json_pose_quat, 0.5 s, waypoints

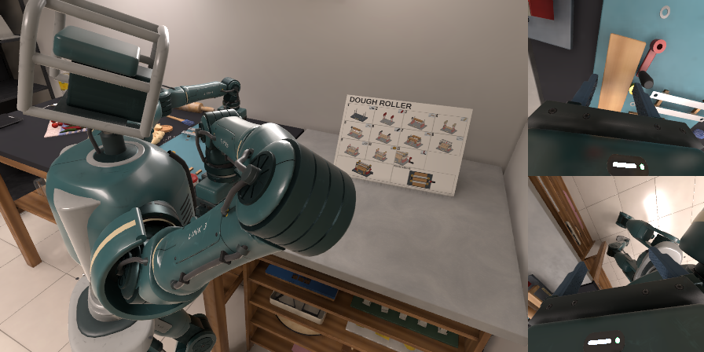R 199 -120 1133, 0 -1 -100, -84 -54 0, 110. L 468 599 974, 0 0 -100, -65 76 0, 62. Base. Camera 45 -626 1573, 36 77 -52, 91 -42 0
{"right": {"position": [0.199, -0.120, 1.133], "rotation": [0.003, 0.876, -0.481, 0.000], "gripper": 0.110}, "left": {"position": [0.468, 0.599, 0.974], "rotation": [0.001, -0.343, 0.939, -0.002], "gripper": 0.062}, "base": [0.000, 0.000, 0.000]}

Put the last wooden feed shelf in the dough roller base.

{"left": {"position": [0.468, 0.599, 0.972], "rotation": [0.002, -0.339, 0.941, -0.002], "gripper": 0.022}}
